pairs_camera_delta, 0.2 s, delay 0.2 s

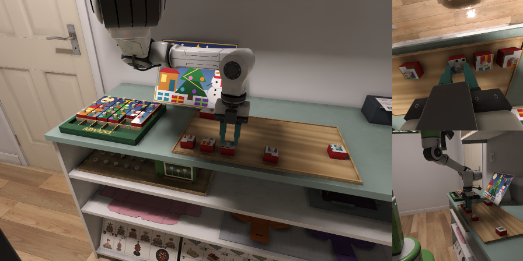R 102 26 742, -1 85 52, -97 -12 19, 30. Base. Camera 467, 0 -85 -52

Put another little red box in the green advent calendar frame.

position x=+0 y=+5 z=+3 rotation rx=+0.0 ry=+0.3 rz=-0.4 grip=-30 | base forward=+0 left=+0 turn_left=+0.0
